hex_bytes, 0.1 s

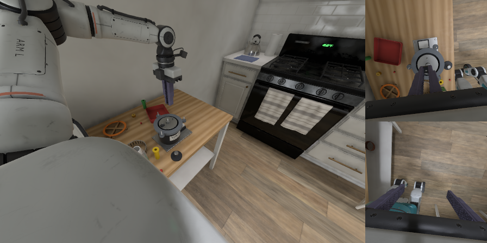R 315 206 -55, 0 100 0, 71 0 -71, 128. L -65 320 500, 0 100 0, 71 1 -70, 13. Base. Head 45 42. Camera 561, 0 67 74, 100 0 0

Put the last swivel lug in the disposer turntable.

80080080080080080000081880A85E80080180EFFF800800800800800
